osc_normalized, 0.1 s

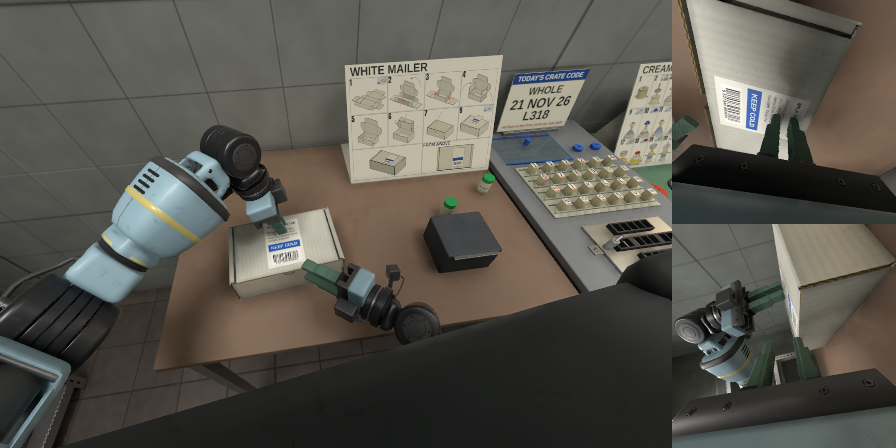R 411 -40 899, 71 70 -8, -5 -5 -100, 27. L 545 1 888, -1 -22 -98, 100 0 -1, 12. Base. Head -15 52. Camera 153 -20 1368, 60 -16 -79, -26 -97 0

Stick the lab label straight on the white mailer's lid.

[-0.086, -0.050, 0.040, 0.000, 0.000, 0.000, 0.27, -0.080, -0.001, 0.030, 0.000, 0.000, 0.000, 0.49, 0.000, 0.000, 0.000, 0.000, 0.000]
